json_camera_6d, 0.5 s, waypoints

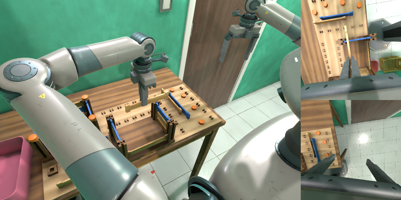R 433 -216 899, -1 74 68, 98 -12 15, 128. L -29 9 745, 0 73 68, 46 61 -65, 6. Camera 713, 1 -73 -68
{"right": {"position": [0.433, -0.216, 0.899], "rotation": [-0.191, -0.666, 0.721, 0.982, -0.122, 0.147], "gripper": 0.128}, "left": {"position": [-0.029, 0.009, 0.745], "rotation": [0.890, -0.309, 0.336, 0.456, 0.607, -0.650], "gripper": 0.006}}

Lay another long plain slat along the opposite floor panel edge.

{"right": {"position": [0.433, -0.216, 0.900], "rotation": [-0.191, -0.667, 0.721, 0.982, -0.123, 0.146], "gripper": 0.128}, "left": {"position": [-0.093, 0.017, 0.753], "rotation": [0.889, -0.306, 0.340, 0.457, 0.609, -0.648], "gripper": 0.000}}
